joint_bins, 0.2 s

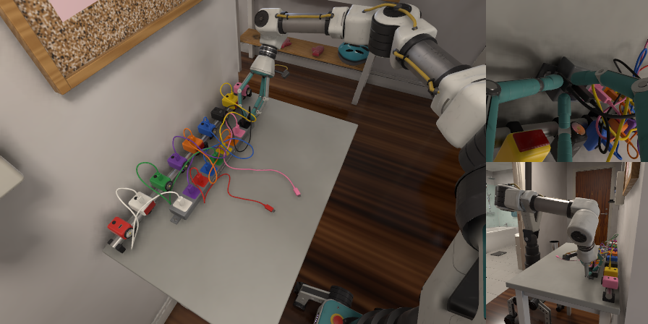R joints 97 60 -103 59 136 -83 -96, 619 -427 38, 1 64 -77, 1 77 64, 14, tips 0 -12 199, 13 4 198, -14 4 198. Torso joints 280. Base. Camera 277 201 681, 32 -53 -79, -88 -47 -4

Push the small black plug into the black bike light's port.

138 133 121 152 110 139 147 2 128 129 127 127 128 128 130 127 128 128 128 128 128
